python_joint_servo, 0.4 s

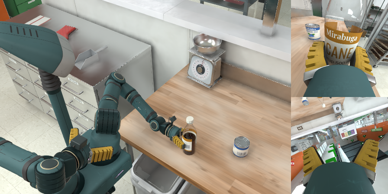R joints -52 -5 -41 94 48 96 103, 358 -99 607, -25 91 -33, -96 -20 18, 87. L joints -45 -82 -112 136 83 21 -23, 335 443 88, 100 0 -1, 0 -100 0, 62. Torso joints 160. Camera 932 -450 1331, -52 54 -66, 76 65 -7
right.servo_j([-0.910, -0.092, -0.720, 1.644, 0.831, 1.673, 1.790])
right.gripper.move(0.087)
left.servo_j([-0.783, -1.429, -1.954, 2.369, 1.446, 0.364, -0.401])
left.gripper.move(0.062)
torso.move(0.160)

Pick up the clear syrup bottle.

right.servo_j([-0.985, -0.071, -0.587, 1.733, 0.715, 1.388, 1.859])
right.gripper.move(0.079)
left.servo_j([-0.872, -1.308, -1.944, 2.426, 1.827, 0.568, -0.740])
left.gripper.move(0.052)
